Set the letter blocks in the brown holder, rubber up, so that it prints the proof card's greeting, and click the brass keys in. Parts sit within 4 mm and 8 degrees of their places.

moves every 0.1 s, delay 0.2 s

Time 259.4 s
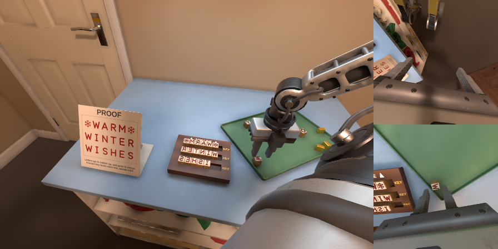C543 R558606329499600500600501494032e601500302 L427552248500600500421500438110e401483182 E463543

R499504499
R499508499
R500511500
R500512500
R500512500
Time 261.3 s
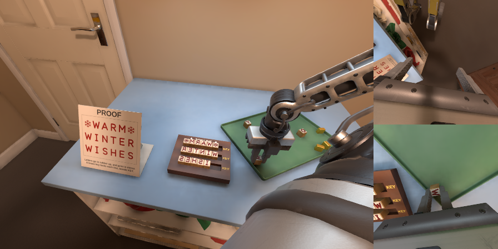C543 R558612329500600500600500494021e601505305 L427552248500600500421500438110e401483182 E463543

R498477500500497500500
R494479499500493500500
R486486498500485500500
R479494496500476500500
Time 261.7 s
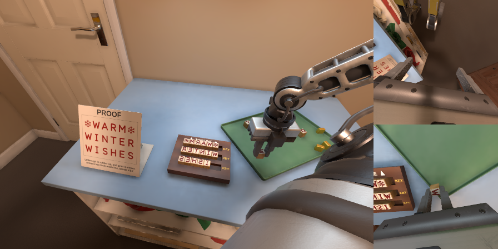C543 R556603329500600500600500500021e600498301 L427552248500600500421500438110e401483182 E463543

R473499495500468500500
R469500494499463501500
R467500494499461501500
R466500494500461500500
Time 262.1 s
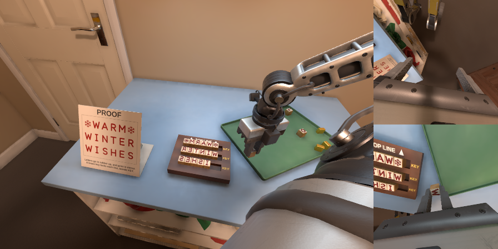C543 R545601327500600500590500543021e600504306 L427552248500600500421500438110e401483182 E463543

R466501493501462500500
R467501494500462501500
R470502495500465500500
R474503496500470500500e486571509
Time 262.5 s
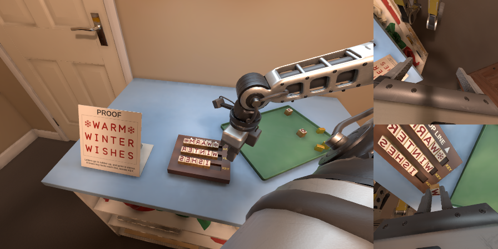C543 R531601324500600500551500586021e600527314 L427552248500600500421500438110e401483182 E463543

R482504497500479500500e485545506
R489505497500488500500e490522504
R495505498500495500500
R499503500500498500500
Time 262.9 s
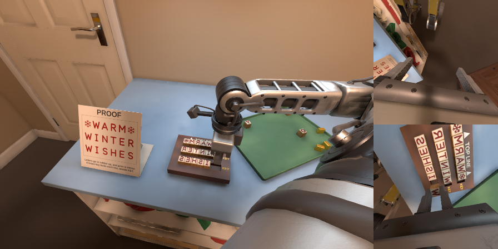C543 R523603322500600500520500598021e595549317 L427552248500600500421500438110e401483182 E463543

hold
hold
hold
R500503500
R500506500
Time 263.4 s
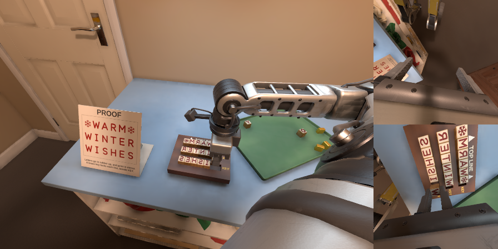C543 R522604322500600500518500598021e594549317 L427552248500600500421500438110e401483182 E463543

R500508500
R500509500
R500509500
R500507499
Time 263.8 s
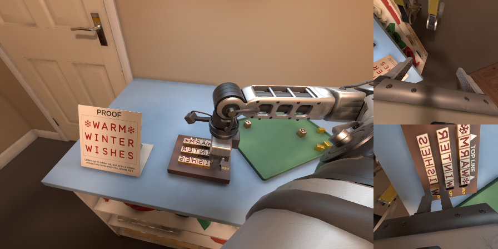C543 R522607322500600500518500598021e594550317 L427552248500600500421500438110e401483182 E463543

R500506499
R500505500
R499505500
R499505500
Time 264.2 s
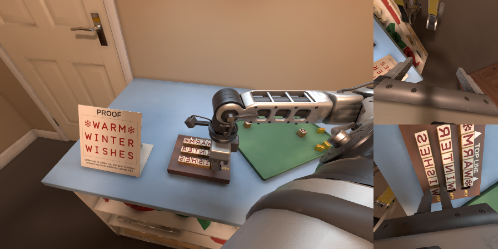C543 R522610322500600500518500598021e594551317 L427552248500600500421500438110e401483182 E463543

R499505500
R498504500
R499503500
hold
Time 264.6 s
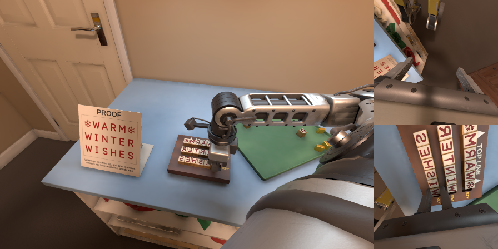C543 R522612322500600500518500598021e594553316 L427552248500600500421500438110e401483182 E463543

hold
R500500500
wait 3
R500500500500500500514
R500500500500500500507
hold
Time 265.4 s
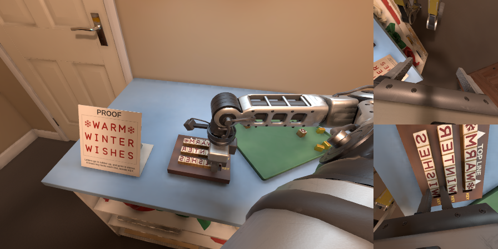C543 R522612322500600500518500598023e594553316 L427552248500600500421500438110e401483182 E463543

hold
R500499500
R500496500
R500491500
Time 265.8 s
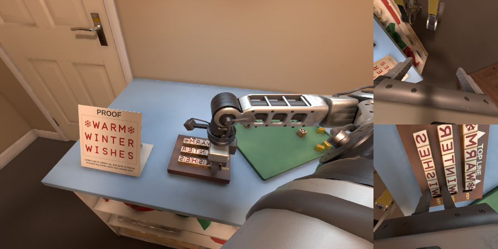C543 R522612322500600500518500598028e594553316 L427552248500600500421500438110e401483182 E463543

R500485500
R503483501500500500504
R510486503500499500500
R519492504500498500500
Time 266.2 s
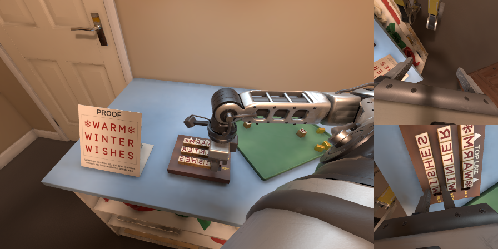C543 R522607322500600500518500598030e594550317 L427552248500600500421500438110e401483182 E463543

R528497506500497500500
R534499507500496500500
R542500509500495500500e502417482
R551500512500495500500e499427474
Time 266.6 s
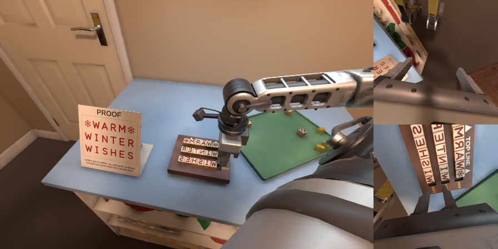C543 R531604325500600500515500599032e600524314 L427552248500600500421500438110e401483182 E463543

R557499514500495500500
R559499514500494500500
R558499514500494500500
R558499514500493500500
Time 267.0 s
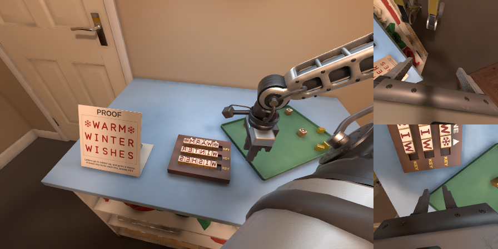C543 R554604330500600500507500600032e599498302 L427552248500600500421500438110e401483182 E463543

R558500513500493500500
R558500513500493500500
R559500513500493499500
R558500513500493499500
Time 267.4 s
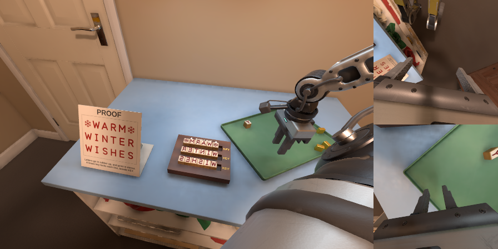C543 R579604336499600500498500600032e602494294 L427552248500600500421500438110e401483182 E463543

R558501513500493500500
R558501513500494500500
R554501512500494499500
R549502511500494499500
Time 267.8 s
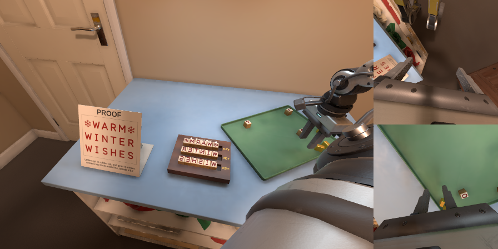C543 R604604342499600500489500599032e607500290 L427552248500600500421500438110e401483182 E463543

R537504508500495499500
R523505505
R511505503
R504503501
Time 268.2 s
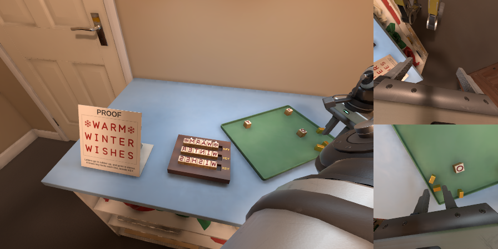C543 R623605346500600500481500598032e609506291 L427552248500600500421500438110e401483182 E463543

hold
hold
hold
R500504500500499500500
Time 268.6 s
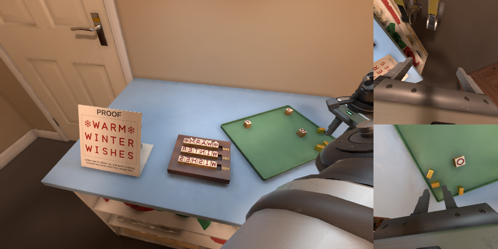C543 R625606347500600500481500598032e609507292 L427552248500600500421500438110e401483182 E463543

R500508500
R500511500
R500512500
R500511500
R500509501
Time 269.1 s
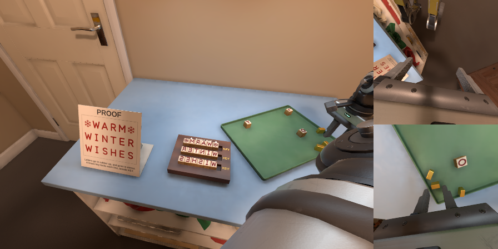C543 R625610347500600500480500598032e609509294 L427552248500600500421500438110e401483182 E463543

R500507500
R500504500
R500502500
hold
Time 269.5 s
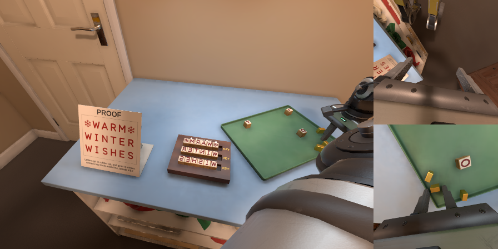C543 R625613347500600500480500598032e609511295 L427552248500600500421500438110e401483182 E463543

hold
R500499500500500500480
hold
hold
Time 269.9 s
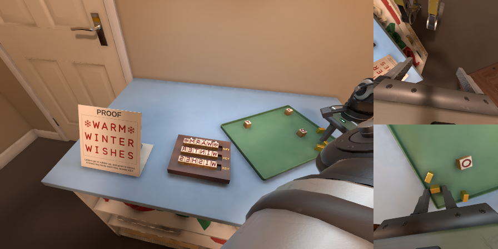C543 R625614347500600500480500598032e609511295 L427552248500600500421500438110e401483182 E463543

hold
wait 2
R500497500
R500492500
R500484500
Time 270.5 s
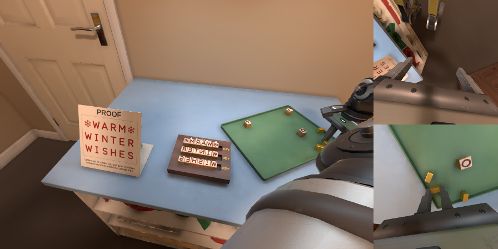C543 R625613347500600500480500598021e609511295 L427552248500600500421500438110e401483182 E463543

R499478500
R496476499500501500500
R489479499
R474486498500503501500e498487492
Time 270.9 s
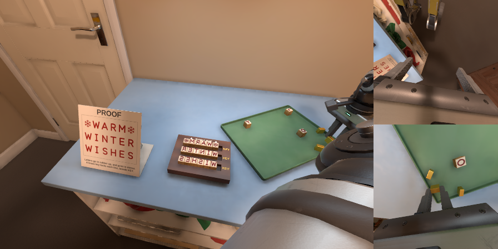C543 R624605347500600500481500598021e609506291 L427552248500600500421500438110e401483182 E463543

R459493498500505501500e496487496
R448497498500506500500
R440500496500507500500
R437500496500508500500
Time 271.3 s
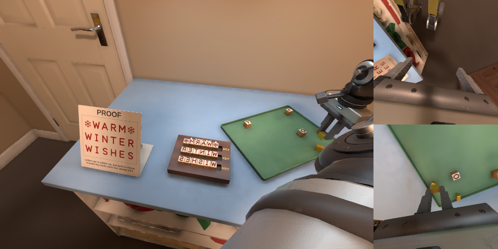C543 R608601346500600500487500599021e607500290 L427552248500600500421500438110e401483182 E463543

R437500496500508501500
R437500496500507501500
R436500496500507501500
R436500496500508500500
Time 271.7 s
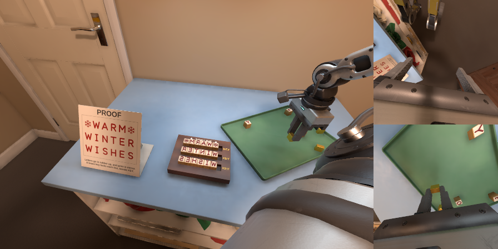C543 R581601344500600500498500600021e602496296 L427552248500600500421500438110e401483182 E463543

R437500496500508500500e496519524
R437500496500508501500
R439501497500507501500
R450502497500506501500
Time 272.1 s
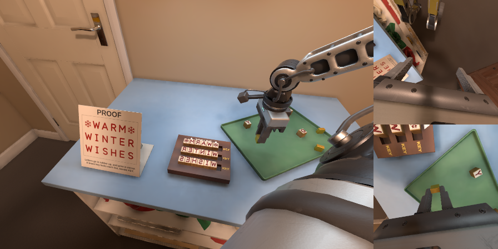C543 R553601342500600500509500600021e600503307 L427552248500600500421500438110e402483182 E463543

R462502498500505501500
R469502499500504500500
R476503500500503500500
R483504500500503500500
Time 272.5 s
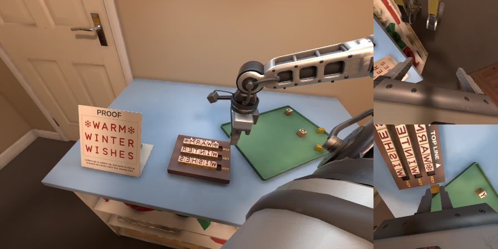C543 R535602340500600500516500599021e600528315 L427552248500600500421500438110e401483182 E463543

R490503499
R497503499
R500502500
hold
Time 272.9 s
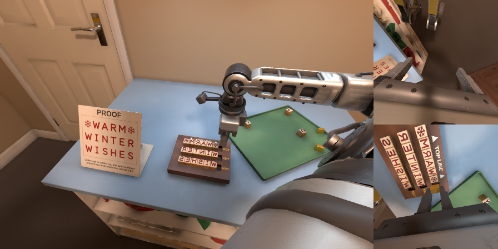C543 R530603340500600500519500598021e598544315 L427552248500600500421500438110e401483182 E463543

hold
R500503500
R500506499
R500509499
